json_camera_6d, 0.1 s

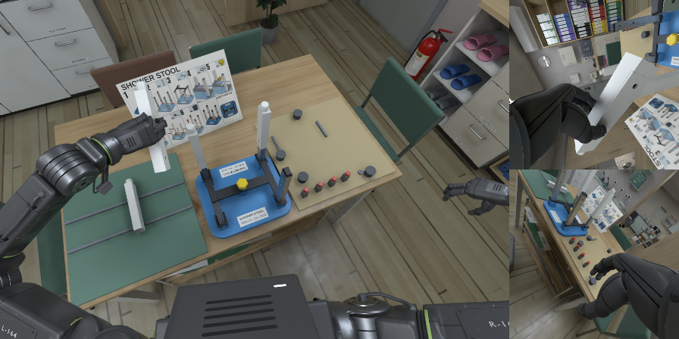R 543 92 688, -1 47 88, -74 -60 31, 52, tips 12 7 104, 20 72 106, 5 72 105, -9 34 56, -18 32 50. L -242 -102 604, -10 -53 84, -98 19 0, 22, tips 13 -21 104, 20 -56 105, 5 -56 105, -9 -36 47, -18 -35 43. Base. Camera 1683, 2 -47 -88
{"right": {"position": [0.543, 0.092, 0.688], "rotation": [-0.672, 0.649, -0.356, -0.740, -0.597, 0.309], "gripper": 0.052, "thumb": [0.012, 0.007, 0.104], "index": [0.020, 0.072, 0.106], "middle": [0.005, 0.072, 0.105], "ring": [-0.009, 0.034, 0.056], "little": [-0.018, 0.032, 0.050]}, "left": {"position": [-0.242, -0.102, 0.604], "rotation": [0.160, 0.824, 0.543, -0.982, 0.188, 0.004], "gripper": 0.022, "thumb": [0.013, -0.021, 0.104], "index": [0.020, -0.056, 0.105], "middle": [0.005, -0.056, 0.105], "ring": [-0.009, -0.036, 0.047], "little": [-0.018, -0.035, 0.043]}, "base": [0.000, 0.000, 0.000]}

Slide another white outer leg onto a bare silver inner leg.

{"right": {"position": [0.543, 0.092, 0.688], "rotation": [-0.672, 0.649, -0.356, -0.740, -0.597, 0.309], "gripper": 0.052, "thumb": [0.013, 0.007, 0.104], "index": [0.020, 0.072, 0.106], "middle": [0.005, 0.071, 0.105], "ring": [-0.009, 0.034, 0.056], "little": [-0.018, 0.032, 0.049]}, "left": {"position": [-0.202, -0.113, 0.582], "rotation": [0.112, 0.706, 0.699, -0.993, 0.108, 0.050], "gripper": 0.007, "thumb": [0.014, -0.040, 0.098], "index": [0.019, -0.045, 0.102], "middle": [0.005, -0.046, 0.101], "ring": [-0.009, -0.036, 0.047], "little": [-0.018, -0.035, 0.043]}, "base": [0.000, 0.000, 0.000]}
